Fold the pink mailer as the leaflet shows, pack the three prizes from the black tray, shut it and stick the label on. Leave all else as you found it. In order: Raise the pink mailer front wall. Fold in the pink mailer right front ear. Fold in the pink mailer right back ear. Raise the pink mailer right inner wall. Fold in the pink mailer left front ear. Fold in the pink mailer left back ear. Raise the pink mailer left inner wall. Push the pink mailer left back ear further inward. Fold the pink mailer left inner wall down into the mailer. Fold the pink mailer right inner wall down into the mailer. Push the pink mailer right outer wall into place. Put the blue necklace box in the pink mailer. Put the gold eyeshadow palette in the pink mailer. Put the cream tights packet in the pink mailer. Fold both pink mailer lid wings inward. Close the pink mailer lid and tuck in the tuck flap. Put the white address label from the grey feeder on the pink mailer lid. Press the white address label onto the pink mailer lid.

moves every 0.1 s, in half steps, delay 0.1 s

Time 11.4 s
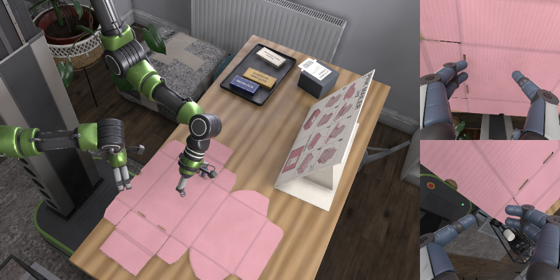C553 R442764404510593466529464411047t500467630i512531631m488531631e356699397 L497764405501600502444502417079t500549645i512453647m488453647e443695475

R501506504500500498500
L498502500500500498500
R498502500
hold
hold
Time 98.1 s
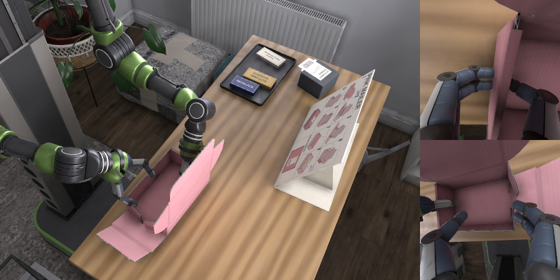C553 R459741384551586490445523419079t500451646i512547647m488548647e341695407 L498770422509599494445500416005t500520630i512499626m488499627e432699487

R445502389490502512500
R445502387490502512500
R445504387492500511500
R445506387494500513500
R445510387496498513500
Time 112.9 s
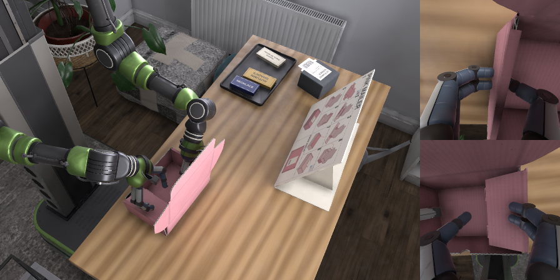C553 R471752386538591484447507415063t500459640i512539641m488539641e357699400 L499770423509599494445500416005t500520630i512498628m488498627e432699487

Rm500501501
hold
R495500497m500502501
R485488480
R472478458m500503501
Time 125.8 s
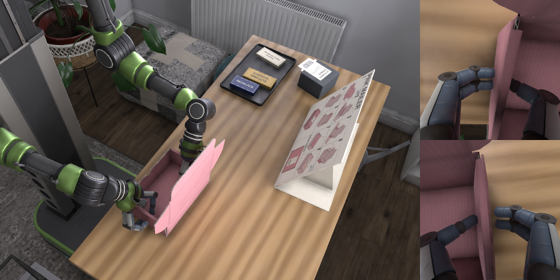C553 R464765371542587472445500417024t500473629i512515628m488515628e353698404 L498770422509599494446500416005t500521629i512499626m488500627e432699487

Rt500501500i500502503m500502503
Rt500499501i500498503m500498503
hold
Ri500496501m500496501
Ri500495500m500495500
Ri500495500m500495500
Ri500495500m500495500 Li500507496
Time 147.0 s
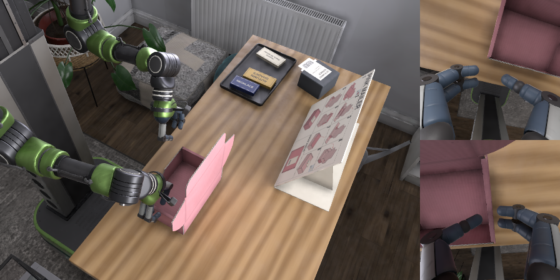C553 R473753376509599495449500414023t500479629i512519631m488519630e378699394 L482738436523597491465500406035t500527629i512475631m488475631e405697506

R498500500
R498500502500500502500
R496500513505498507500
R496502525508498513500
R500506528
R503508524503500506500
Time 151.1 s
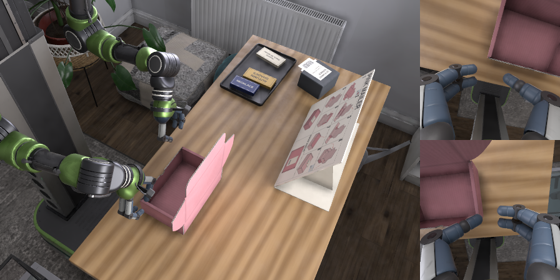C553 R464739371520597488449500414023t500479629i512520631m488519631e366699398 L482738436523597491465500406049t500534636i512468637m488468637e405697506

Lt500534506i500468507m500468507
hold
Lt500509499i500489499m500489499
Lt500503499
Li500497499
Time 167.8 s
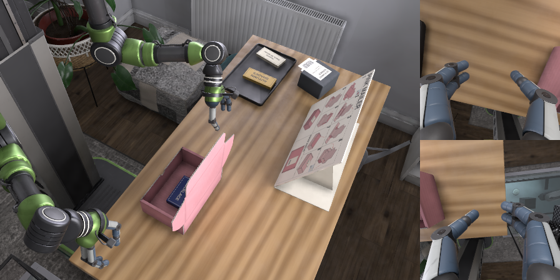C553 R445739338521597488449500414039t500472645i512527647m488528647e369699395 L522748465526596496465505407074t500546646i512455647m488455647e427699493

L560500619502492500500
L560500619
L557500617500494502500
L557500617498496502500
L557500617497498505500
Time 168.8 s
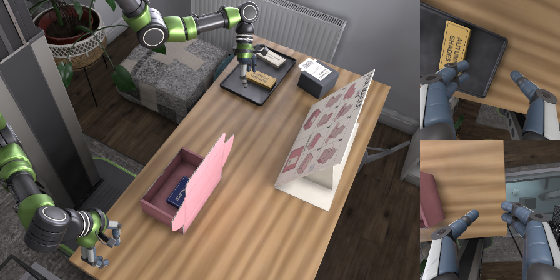C553 R445739339520597488449500414039t500472645i512527647m488528647e369699395 L549748517522597493470500405074t500546646i512455647m488455647e459691507

L516498538
hold
hold
L498500498
hold
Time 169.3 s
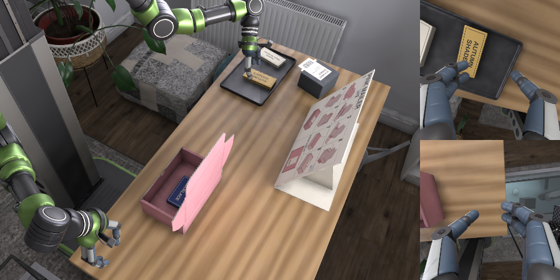C553 R445739339520597488449500414039t500472645i512527647m488528647e369699395 L552747525522597493470500405074t500546646i512455647m488455647e466687512

hold
hold
L498500498
L497500496
hold
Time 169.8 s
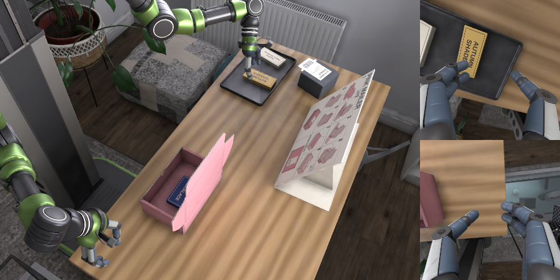C553 R445739339520597488449500414039t500472645i512527647m488528647e369699395 L552748525522597493470500405074t500546646i512455647m488455647e466687512

hold
hold
hold
B495506495
B487515488
B479526479
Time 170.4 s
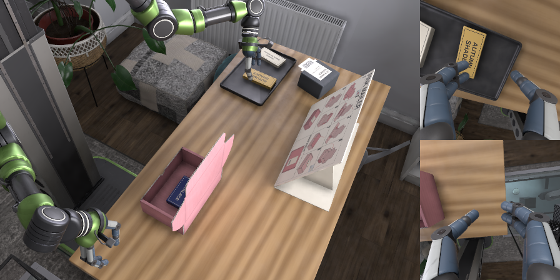C553 R442740340520597488448501415039t500472645i512527647m488528647e367699399 L553747524521597493468501405074t500546646i512455647m488455647e466687514

B472535473
B467543467
B463547464
B462548462
B464546463
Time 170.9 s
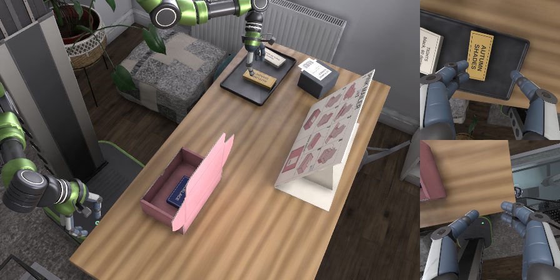C553 R426739361519597486439500421039t500472645i512527647m488528647e359699423 L556747531521597490458500409074t500546646i512455647m488455647e468687528

B467542466
B472536472
B479527478
B487516486
B494506495
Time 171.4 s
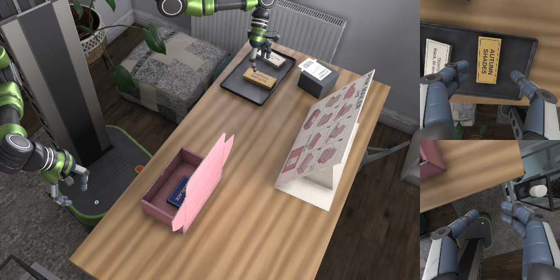C553 R412738382517597483430500428039t500472645i512527647m488528647e352699453 L561748537519597488448500415074t500546646i512455647m488455647e474687544

hold
hold
hold
hold
hold
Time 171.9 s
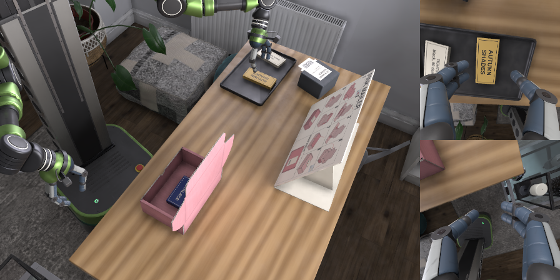C553 R412739380517597484430500428039t500472645i512527647m488528647e352699453 L560747535519597489448500415074t500546646i512455647m488455647e474687544

hold
hold
hold
hold
hold
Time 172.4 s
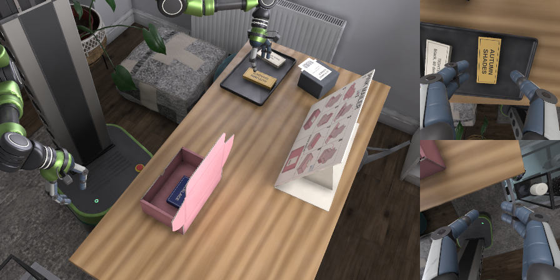C553 R412739381517597484430500428039t500472645i512527647m488528647e352699454 L560748536519597488448500415074t500546646i512455647m488455647e474687544

hold
L504532499
L510564499500498500500
L510588497
L506590497
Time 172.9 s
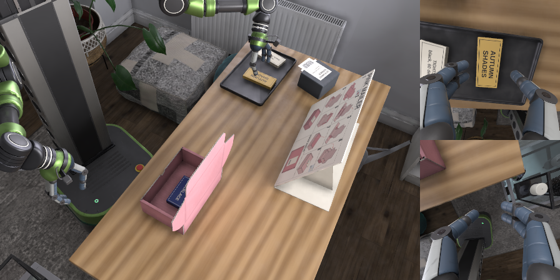C553 R412739381517597484430500428039t500472645i512527647m488528647e352699454 L562756536519597488449500414074t500546646i512455647m488455647e477685545

L502574500
L498554500
L498528500
L496512501
hold
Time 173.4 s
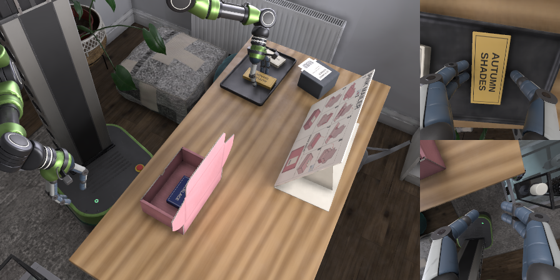C553 R412739381517597484430500428039t500472645i512527647m488528647e352699454 L562767536519597488449500414074t500546646i512455647m488455647e481682545

hold
Lt500492500i500508500m500508500
Lt500488500i500512500m500512500
Lt500488500i500512500m500512500
Lt500489500i500511500m500512500
Lt500496499i500502499m500502499
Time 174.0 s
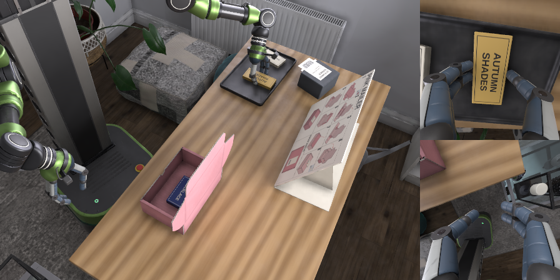C553 R412739381517597484430500428039t500472645i512527647m488528647e352699454 L562767536519597489449500414057t500537646i512463647m488463647e481682545

Lt500490498i500506499m500506499
Lt500484496i500511498m500511498
Li500512498
Lt500484497i500514498m500514498
Lt500485497
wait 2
L498488500
L498472500
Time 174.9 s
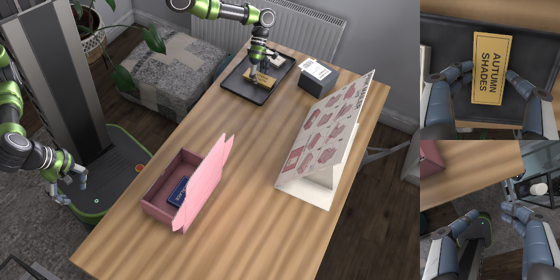C553 R412739381517597484430500428039t500472645i512527647m488528647e352699454 L562767536519597489449500414055t500535645i512464647m488463647e481682545

L500446500
L495432493
L478442459
L456466420
L440482392501500496500
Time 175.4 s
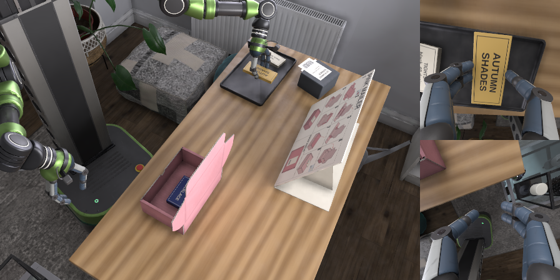C553 R412739381517597484430500428039t500472645i512527647m488528647e352699454 L560756532520597489449500414055t500535645i512464647m488463647e476686544

L434488382503500493500
L434488382505500491500
L434488382505500491500
L434490382505500491500
L435490384503502493500
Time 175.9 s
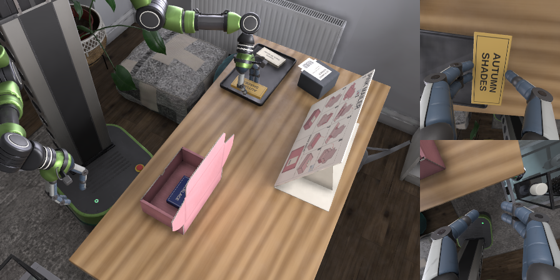C553 R412739381517597484430500428039t500472645i512527647m488528647e352699454 L546753506525597492449506414055t500535645i512464647m488463647e458694535

L437490384501502494500
L437488384499502496500
L437490384
L437488384498502498500
L437490384
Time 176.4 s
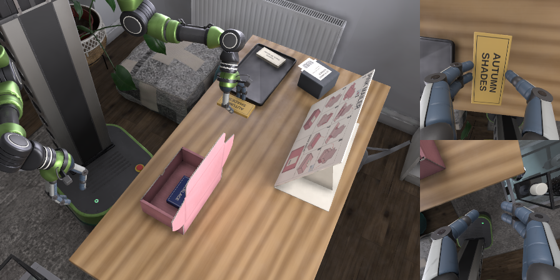C553 R412739381517597484430500428039t500472645i512527647m488528647e352699454 L533751480528596494448510415055t500535645i512464647m488463647e446697530

L439488384496504501500
L437490384
L439488384494502503500
L437488384
L439488384494500503500
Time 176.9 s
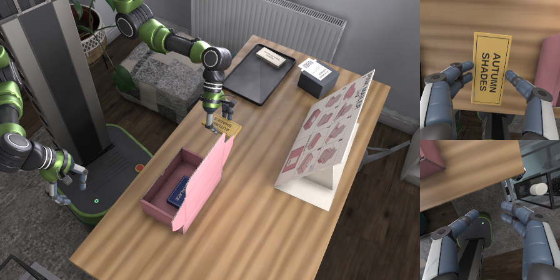C553 R412739381517597484430500428039t500472645i512527647m488528647e352699454 L519748453527596492447508415055t500535645i512464647m488463647e444697525

L437490386495500505500
L437488386495500507500
L437488386495498509500
L439488384495496509500
L439488384497496508500
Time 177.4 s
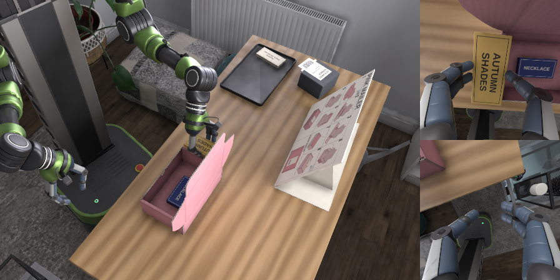C553 R412739381517597484430500428039t500472645i512527647m488528647e352699454 L505745427523597490448503415055t500535645i512464647m488463647e445695516

L439488384497496507500
L437488384
L440488392
L457490425
hold
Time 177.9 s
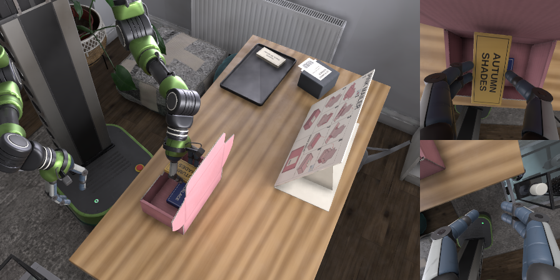C553 R412739381517597484430500428039t500472645i512527647m488528647e352699454 L491743401520597489450501414055t500535645i512464647m488463647e448689500

hold
L500500502
hold
L500506502
L500536502
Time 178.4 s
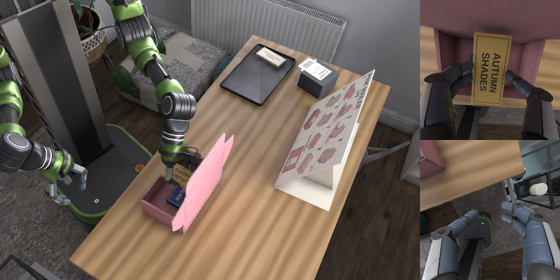C553 R412739381517597484430500428039t500472645i512527647m488528647e352699454 L490742399520597489450500414055t500535645i512464647m488463647e448688497

L500568502
L498592502
L498594502
L498574502
L498548502
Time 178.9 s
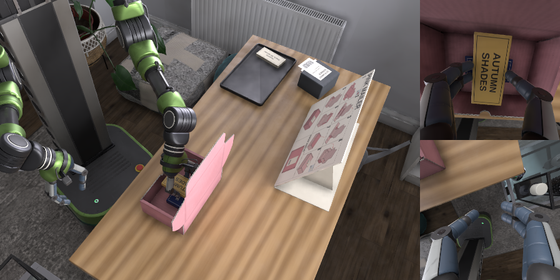C553 R412739381517597484430500428039t500472645i512527647m488528647e352699454 L490760399520597489450501414055t500535645i512464647m488463647e449687495

L500524502
L500512502
L500506502
hold
hold
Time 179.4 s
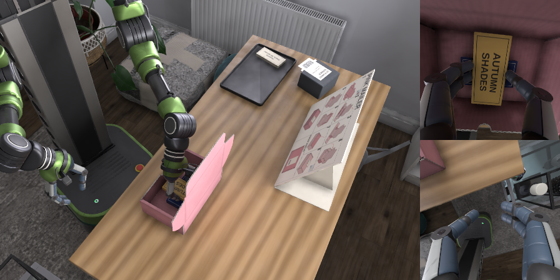C553 R412739381517597484430500428039t500472645i512527647m488528647e352699454 L490763399520597489450500414055t500535645i512464647m488463647e449686494

hold
hold
hold
L499500504
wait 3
Lt500489498i500511498m500511498
Lt500496500i500504500m500504500
Lt500501500i500499500m500499500
Lt500502500i500498500m500498500
Lt500503500i500496500m500496500
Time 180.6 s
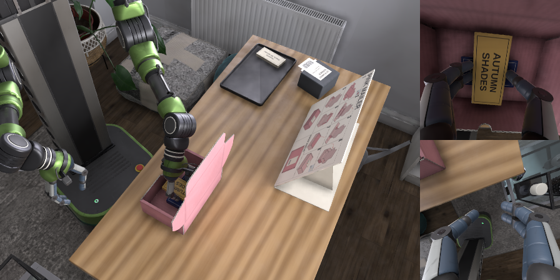C553 R412739381517597484430500428039t500472645i512527647m488528647e352699454 L490763399520597489450500414058t500537645i512463647m488462647e449686495

Lt500504500i500496500m500496500
Lt500506500i500496500m500495500
Lm500498500
Lt500503500m500499500
hold
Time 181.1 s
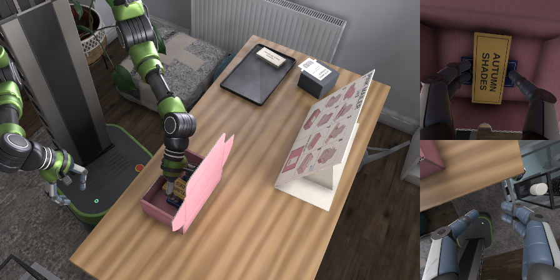C553 R412739381517597484430500428039t500472645i512527647m488528647e352699454 L490763399520597489450500414069t500543645i512458647m488458647e449686495

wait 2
L500472502t500508500i500491500m500492500
L500442502t500517500i500483500m500483500
L500420502t500521500i500478500m500479500
L503422510t500520500i500481500m500481500
L520446543t500513500i500486499m500486499
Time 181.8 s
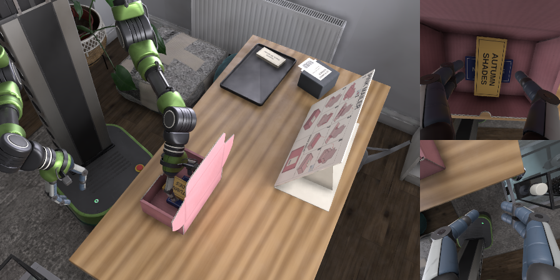C553 R412739381517597484430500428039t500472645i512527647m488528647e352699454 L490755399520597488450500414098t500558646i512443647m488443647e448688496

L540474583t500509499i500491499m500491499
L553494612500496500500t500504500
L560500621498492500500
L560502621498482498500
L558502621497476496500m500499500
